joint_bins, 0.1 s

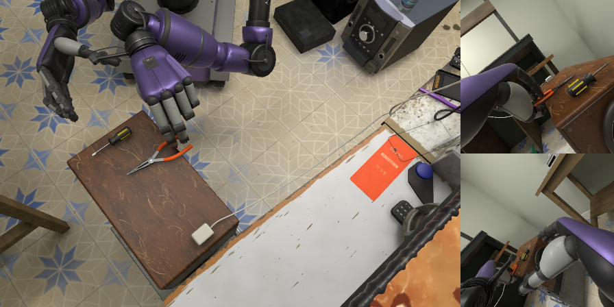R joints 21 -2 -9 140 17 -48 78, 765 -119 663, 52 85 0, 85 -52 -6, 168, tips 26 -19 216, 37 182 218, 7 183 219, -22 184 213, -49 181 180. L joints 74 5 -55 111 -40 -115 55, 898 146 648, 53 36 -77, -65 -40 -64, 28, tips 26 -54 218, 41 -109 219, 11 -109 219, -17 -70 116, -37 -68 105. Torso joints 28. Camera 1284 297 1509, -37 1 -93, -7 100 4

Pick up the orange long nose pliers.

128 128 128 128 128 128 128 255 128 128 128 128 128 128 128 128 128 128 128 128 128 128 128 128 128 128 128 128 128 128 31 128 127 128 128 128 128 128 129 128 128 128 128 128 128 128 128
